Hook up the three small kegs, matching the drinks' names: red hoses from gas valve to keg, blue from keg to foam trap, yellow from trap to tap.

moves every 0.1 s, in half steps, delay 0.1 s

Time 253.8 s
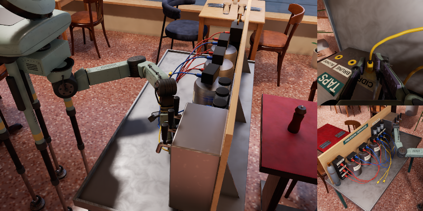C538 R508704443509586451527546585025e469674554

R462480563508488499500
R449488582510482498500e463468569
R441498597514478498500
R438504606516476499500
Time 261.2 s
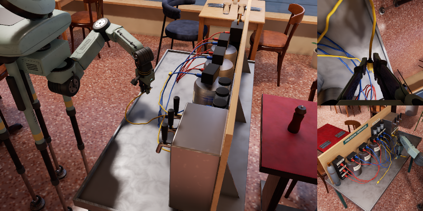C538 R478702536500595532433476570015e429643592

R493494373503530506500
R491494372505532505500
R491492372505532503500
R491494372505532503500e572484395
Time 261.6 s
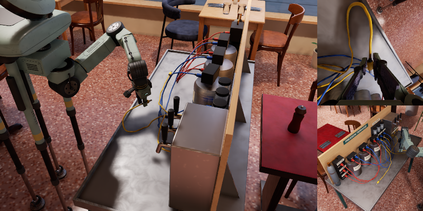C538 R477701512504593536449471581015e444642578

R493494371505532503500e562484386
R493494375504532501500e552490384
R491492374504532501500e545496379
R493492373504530501500e536500376
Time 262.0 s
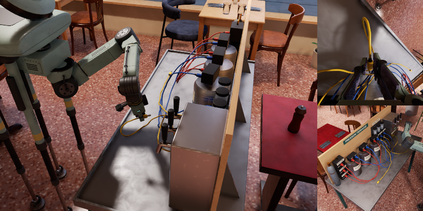C538 R475700483511592538471466590015e459639553

R495496375506530501500e526502376
R499498372506532501500e516506374
R508502375504530499500e508514379
R518510377504530499500e497510383
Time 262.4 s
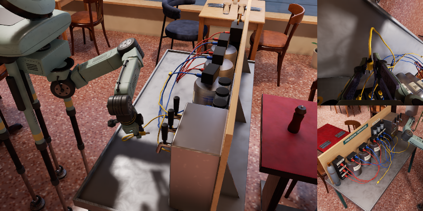C538 R474699451520590540495461592015e465641517

R527516380504528499500e487510387
R530518375504528497500e483524385
R535520379504528497500e479534388
R536520389504526497500e471530399
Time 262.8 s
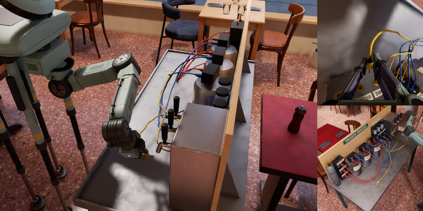C538 R479702428527588539512457589015e463644497

R539516406502522498500
R542512424502518498500
R543508452500510498500
R537502476
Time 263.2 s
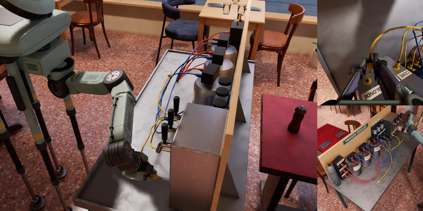C538 R487706408532587537525454585015e456651477

R527500489498502498500
R513500496
hold
hold
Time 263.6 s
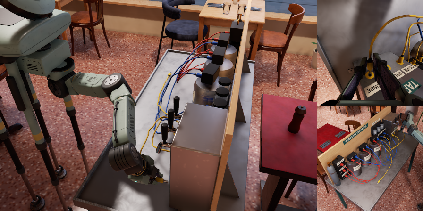C538 R492706406534587536526455586015e454653473

hold
hold
hold
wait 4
R506502499502500502500
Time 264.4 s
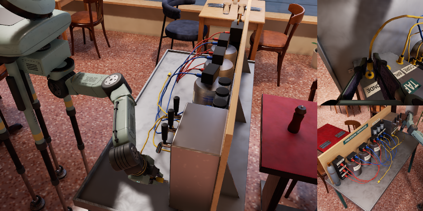C538 R492706406534587536526455586015e454653473

R510502498503502504500
R517502495
R523500494500502502500
R519500495
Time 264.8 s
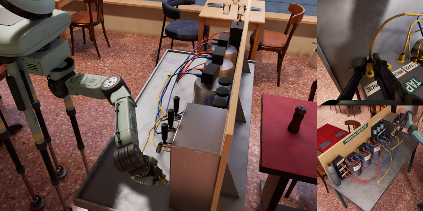C538 R495706406532587537527454585015e454654471

R516500497500500498500
hold
hold
hold
R512500500
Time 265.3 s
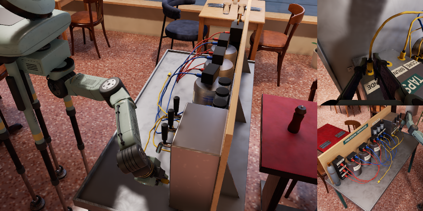C538 R496706405532587537528454584015e453656470

R518500497
R524500498499500496500
R528500499497500494500
R532502499
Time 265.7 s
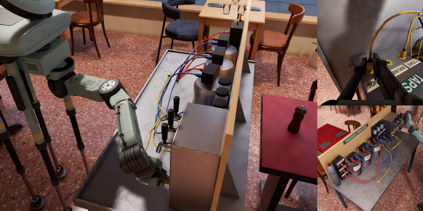C538 R498706405532587537528454584015e452657468

R532502499499500492500
R528502499
R524500500
R518500499497502494500
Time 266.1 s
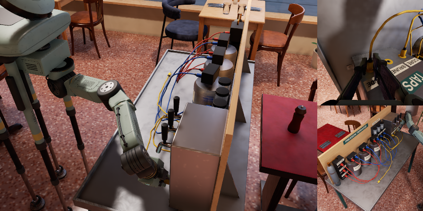C538 R499706404532587537528454584015e451657467

R512500500497500496500
R504500499500500498500
R498500500500500500500
hold
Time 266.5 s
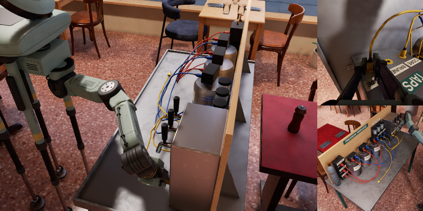C538 R499706404531587537528454585015e451657467

hold
R498500502500500502510
hold
R500500500500500500500
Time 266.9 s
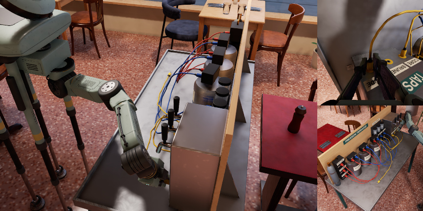C538 R499706404531588537528454584019e451657467

hold
R498498498e496492499
R496496499
R490488500
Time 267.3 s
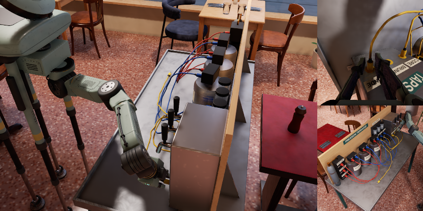C538 R499706404531588537528454584026e451657467

R480480501
R470476515498496500500
R459478535496492501500
R449486561494488503500e540464581
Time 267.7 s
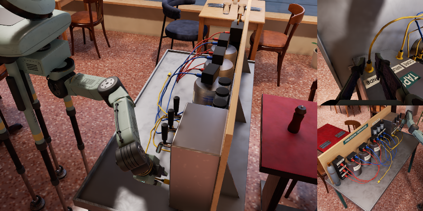C538 R493702406531588537526455585026e454652474

R443494586494486503500e544460604
R440500605492482503500e542464617
R439504611492480503500
R438506616492480503500
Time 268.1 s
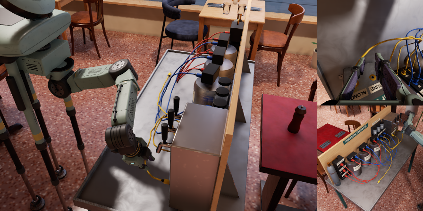C538 R482700423527590535519460590026e461645492

R436506618492480503500e516478621
R443506619492478503500e506478621
R455506619492476503500e498484622
R470508625492476503500e489490628
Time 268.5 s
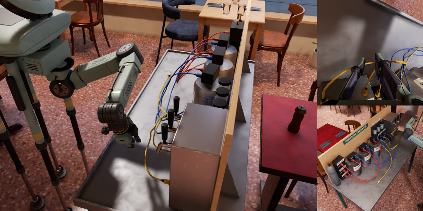C538 R468701451521593531503467594026e464639525

R486508626494474501500e481496629
R497508628494474501500e471502631
R506508631494472501500e460506636
R510506632494472501500e447512634
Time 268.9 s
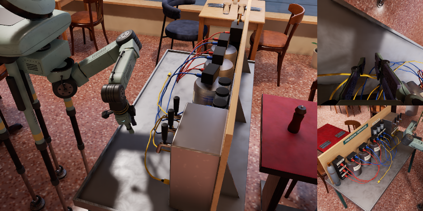C538 R465703479516594529486473595026e458639555

R511506630496472499500e436516628
R511508630496472499500e425522624
R512508632496472499500e414526618
R511508630496474499500e406528607
